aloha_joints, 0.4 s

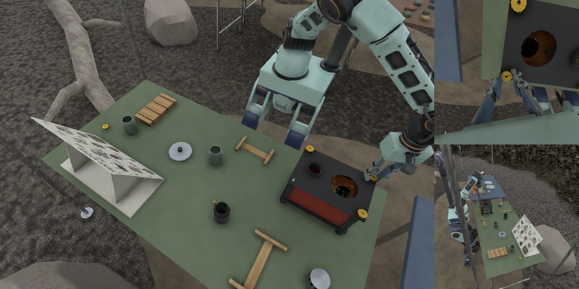R joints -23 45 48 99 -39 55 63, 303 427 188, -1 0 -100, 40 -92 0, 25. Torso joints 356. Base. Camera 905 207 866, -50 -33 -80, -54 84 0
[-0.400, 0.789, 0.841, 1.728, -0.689, 0.959, 1.103, 0.18, 0.356, 0.000, 0.000, 0.000]

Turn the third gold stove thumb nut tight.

[-0.526, 0.716, 0.652, 1.730, -0.537, 0.896, 1.831, 0.10, 0.356, 0.000, 0.000, 0.000]
